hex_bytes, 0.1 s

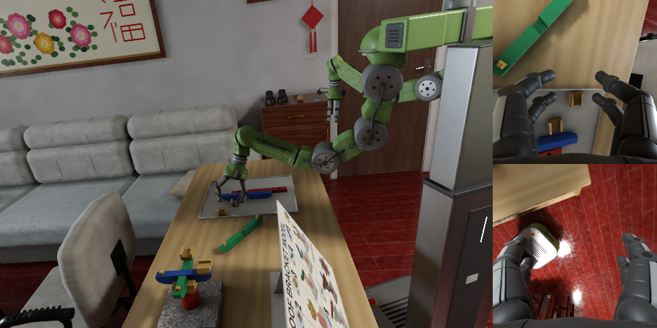R 404 456 1537, -4 100 0, 34 2 94, 126, tips 18 -74 147, 18 74 147, -18 74 147, -18 -74 147. L -139 595 1029, -36 90 -24, -92 -38 -4, 55, tips 18 35 147, 18 -35 147, -18 -35 147, -18 35 146. Base. Camera 705, -5 40 91, 99 12 0

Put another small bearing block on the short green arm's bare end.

8037FD8008008008000008008008008008008008008008008008008006C27C08198F57CC822903800800800800800800800800800800800800800800800
